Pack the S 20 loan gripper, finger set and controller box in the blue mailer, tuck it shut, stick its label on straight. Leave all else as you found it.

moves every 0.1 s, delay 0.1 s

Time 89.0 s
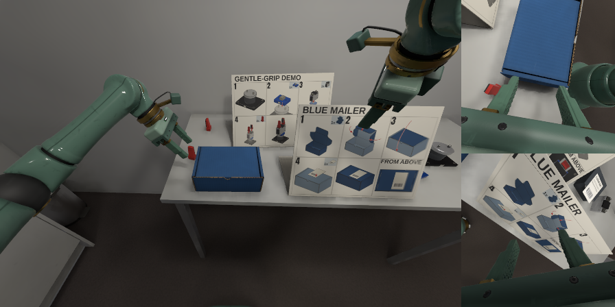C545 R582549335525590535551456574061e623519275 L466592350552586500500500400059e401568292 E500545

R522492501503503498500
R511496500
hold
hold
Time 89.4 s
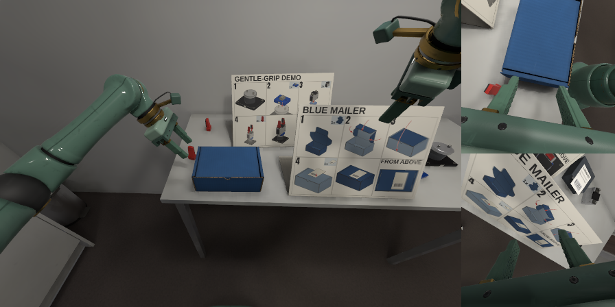C545 R590547335528588538553453571061e627520270 L466592350552586500500500400059e401568292 E500545

hold
hold
hold
R499500500
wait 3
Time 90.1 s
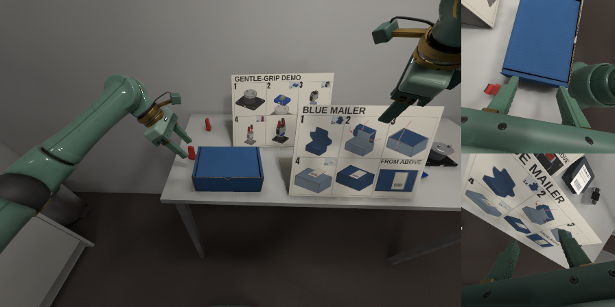C545 R589547336528588538553453571061e627520270 L466592350552586500500500400059e401568292 E500545

B500499501
B500495503
B500489507
B501483511
B501477514
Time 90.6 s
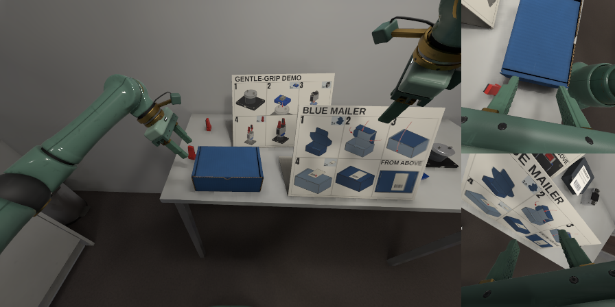C545 R589547336528588538553453571061e628520270 L467592350552586500500500400059e402568292 E500545

B501472517
B501467521
B502461524
B502456527
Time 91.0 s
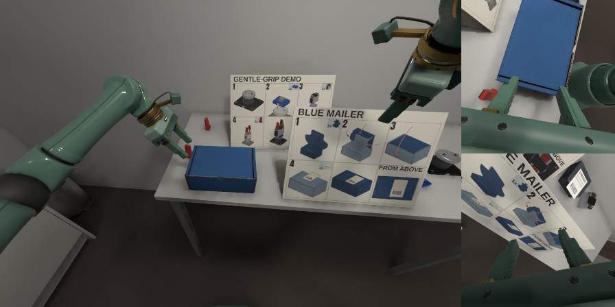C545 R589547336528588538553453571061e627520270 L466592350552586500500500400059e402568292 E500545

B502452529
B503449531
B503446534
B503443535
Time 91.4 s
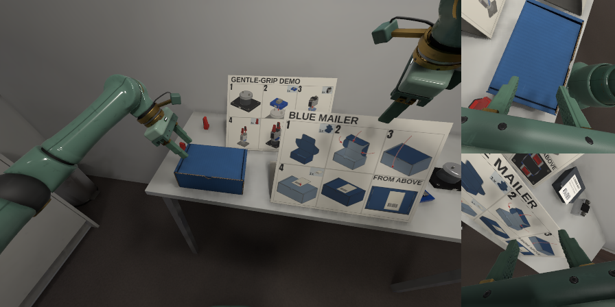C545 R589547336528588538553453571061e627520271 L466592350552586500500500400059e401568292 E500545

B503441536
B503439538
B503438539
B504437539
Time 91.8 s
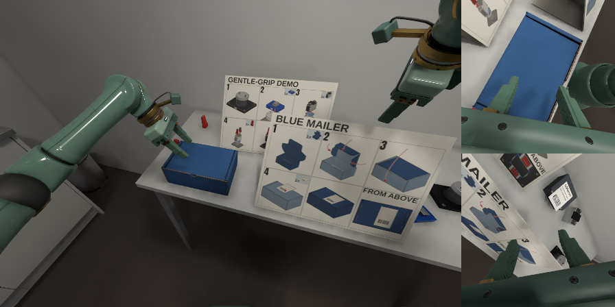C545 R589547336528588538553453571061e627520271 L466592350552586500500500400059e401568292 E500545

B504438538
B503438538
B503439537
B503441536
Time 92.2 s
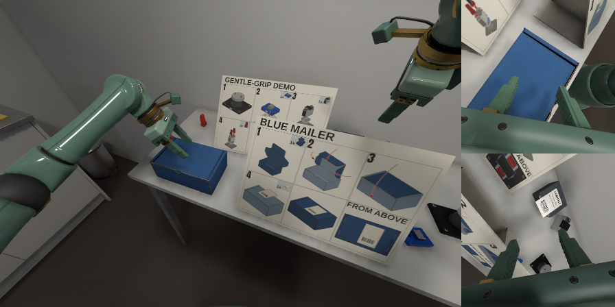C545 R589547336528588537553453571061e627520270 L466592350552586500500500400059e401568292 E500545

B503444535
B503447533
B503451530
B502454528
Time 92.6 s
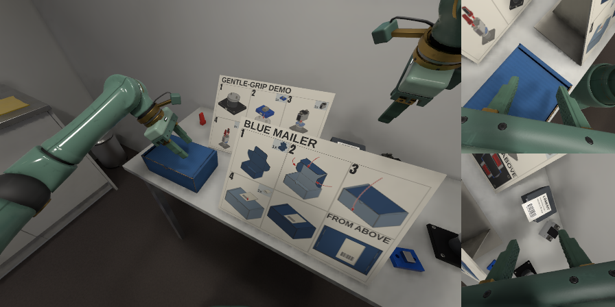C545 R589547336528588537553453571061e627520270 L466592350552586500500500400059e401568292 E500545

B502458525
B502463523
B501468520
B501474516
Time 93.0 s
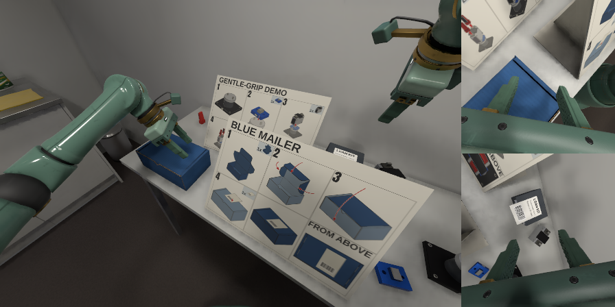C545 R589547336528588538553453571061e627520271 L466592350551586500500500400059e401568292 E500545

B501480512
B500485509
B500491506
hold
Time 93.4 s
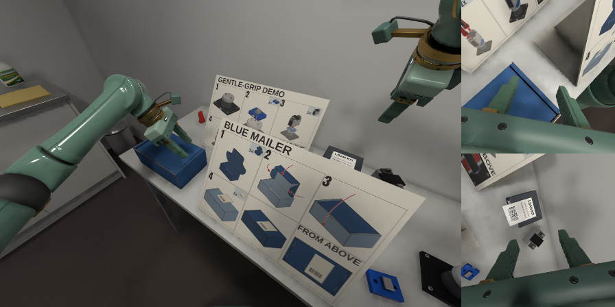C545 R589547336528588537553453571061e627520270 L466592350552586500500500400059e401568292 E500545

hold
R499507500
R500516500
R501528501
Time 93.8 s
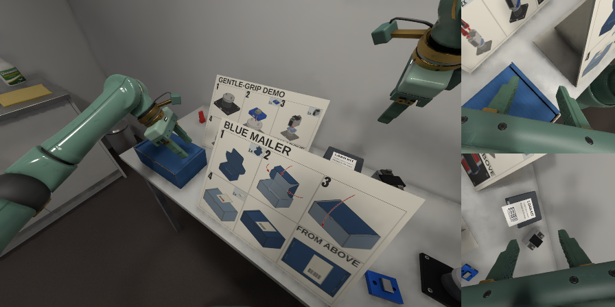C545 R589548336528588538553453571061e627521270 L466592350552586500500500400059e402568292 E500545

R500537501499499501500
R499544501
R499546500
R499547499
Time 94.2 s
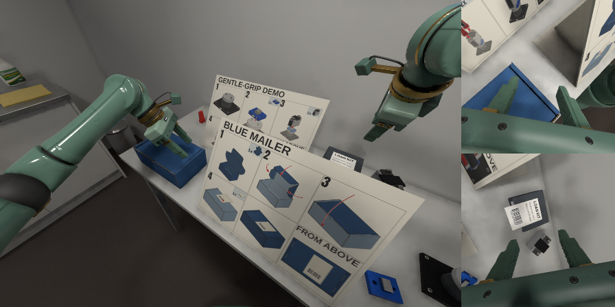C545 R589563336527589537552454572061e629528270 L466592350552586500500500400059e401568292 E500545

R499547499
R499544499
R500539499
R500529499
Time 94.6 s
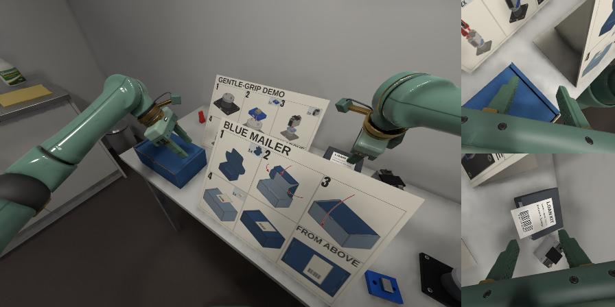C545 R589583336527589537552454572061e630537270 L466592350552586500500500400059e401568292 E500545

R500520499
R500509499
R500502499
hold
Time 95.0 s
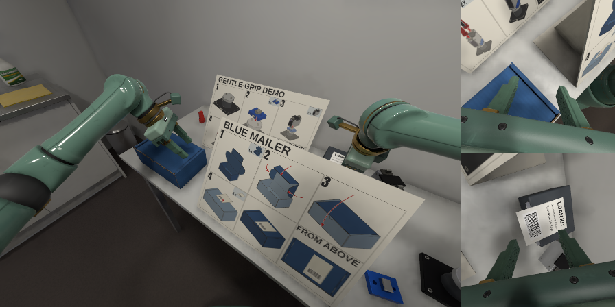C545 R589593336527589537552454572061e630541270 L466592350552586500500500400059e401568292 E500545

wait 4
R501499500
hold
hold
hold
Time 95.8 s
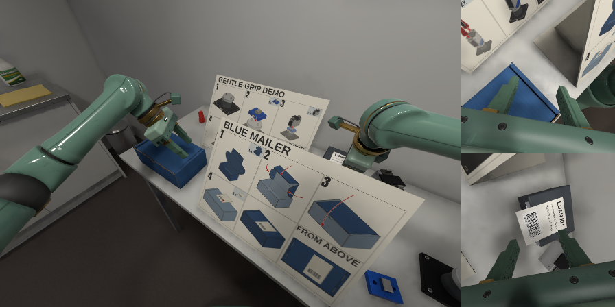C545 R589592336527589537552454572061e630541269 L466592350552586500500500400059e401568292 E500545

R501509502
R502518504
R503525506
R504527506
